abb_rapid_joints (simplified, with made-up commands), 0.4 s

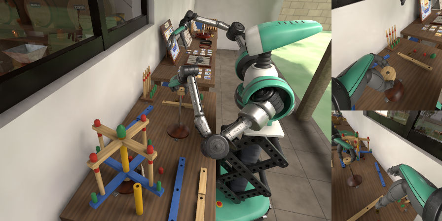R joints -25 121 46 83 150 -71 -17, 500 -257 419, -20 36 -91, 79 61 7, 96, tips 15 -12 123, 21 106 124, 4 106 125, -13 107 122, -28 104 102. L joints 57 41 -27 124 78 -89 40, 421 62 288, -22 -37 -90, -87 50 0, 41, tips 16 -19 124, 24 -75 125, 6 -76 125, -10 -43 56, -22 -42 51. Torso joints 248. Base. Camera 317 978 774, 17 -81 -56, -98 -22 2
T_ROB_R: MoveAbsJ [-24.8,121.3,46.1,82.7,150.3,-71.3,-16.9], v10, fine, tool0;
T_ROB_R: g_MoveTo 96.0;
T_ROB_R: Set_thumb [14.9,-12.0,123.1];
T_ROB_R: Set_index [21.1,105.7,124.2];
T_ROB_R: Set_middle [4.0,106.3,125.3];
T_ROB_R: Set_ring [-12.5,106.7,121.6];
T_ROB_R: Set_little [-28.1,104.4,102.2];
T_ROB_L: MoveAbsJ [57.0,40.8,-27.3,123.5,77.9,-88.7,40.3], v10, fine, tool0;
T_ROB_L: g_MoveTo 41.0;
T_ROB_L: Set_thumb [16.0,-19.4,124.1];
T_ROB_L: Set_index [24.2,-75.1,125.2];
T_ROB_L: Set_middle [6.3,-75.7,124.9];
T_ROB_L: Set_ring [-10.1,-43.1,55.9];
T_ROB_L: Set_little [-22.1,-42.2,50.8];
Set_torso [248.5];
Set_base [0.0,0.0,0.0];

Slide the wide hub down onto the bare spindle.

T_ROB_R: MoveAbsJ [-24.7,121.3,46.2,82.7,150.3,-71.3,-16.9], v10, fine, tool0;
T_ROB_L: MoveAbsJ [44.6,44.3,-28.8,126.3,71.7,-79.7,35.4], v200, fine, tool0;
T_ROB_L: g_MoveTo 25.2;
T_ROB_L: Set_thumb [17.1,-40.0,119.9];
T_ROB_L: Set_index [22.8,-63.9,123.3];
T_ROB_L: Set_middle [6.1,-65.2,122.0];
T_ROB_L: Set_ring [-10.2,-43.3,55.8];
T_ROB_L: Set_little [-21.7,-42.2,50.7];
Set_base [-0.1,0.0,0.0];
